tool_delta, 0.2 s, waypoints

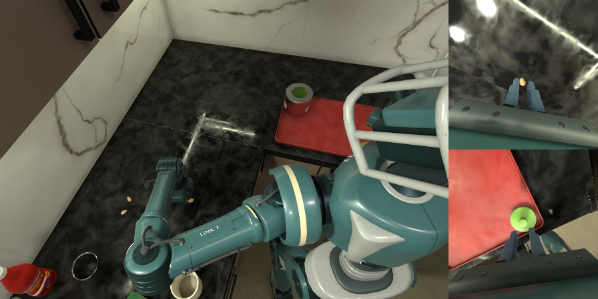R 479 836 554, 0 100 0, 84 0 -54, 24. L -198 881 378, 1 100 2, 4 -2 100, 17. Base. Camera 927, -6 84 54, 100 7 0

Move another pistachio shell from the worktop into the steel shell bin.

L490501517500500499507 B500500500
